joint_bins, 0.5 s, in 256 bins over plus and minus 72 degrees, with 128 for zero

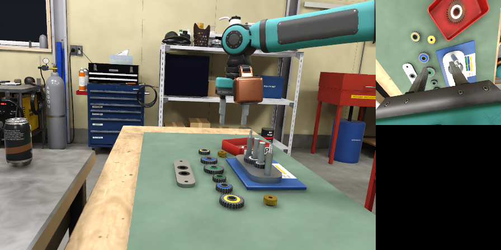R joints 58 14 84 0 82 -125, 460 -627 944, 0 0 -100, -92 38 0, 53. Camera 951 54 1098, -44 -87 -21, -90 44 5

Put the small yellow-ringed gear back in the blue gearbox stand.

130 141 119 128 123 122 116
